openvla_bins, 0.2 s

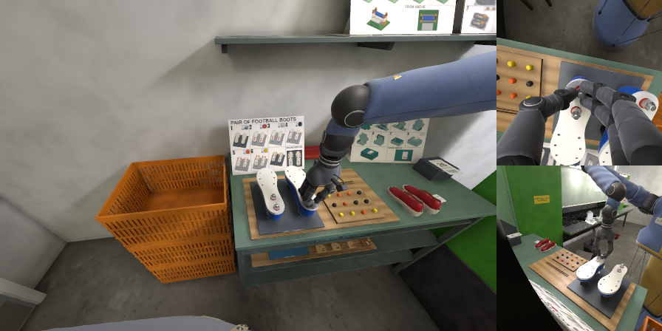R 243 128 613, 1 77 64, -97 17 -20, 3, tips 0 -15 177, 15 10 178, -15 12 178. Base. Camera 638, 0 -77 -64

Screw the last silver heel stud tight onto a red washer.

128 129 127 128 185 175 0 128 128 128 128 128 128 128 128 128 128 128 128
